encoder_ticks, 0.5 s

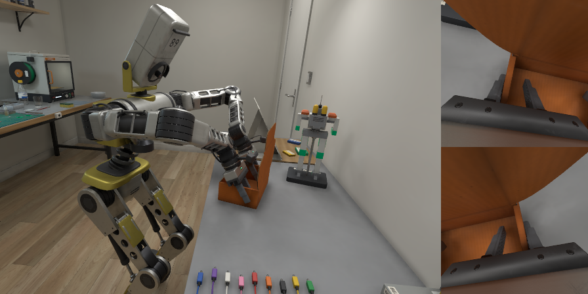R joints 100 13 -115 103 -120 68 -79, 489 -14 34, 53 -1 -85, -1 -100 0, 38. L joints 103 45 -121 117 -127 60 -94, 488 177 34, 53 -1 -85, -1 -100 0, 38. Torso joints 310. Base. Camera 637 -805 488, -30 90 -33, 94 34 6
3188,2201,737,3217,686,2823,1147,38,3222,2559,672,3384,605,2727,981,38,310,0,0,2048

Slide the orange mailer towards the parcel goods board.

3171,2079,768,3202,698,2888,1226,37,3248,2728,631,3498,553,2726,934,37,310,0,0,2048
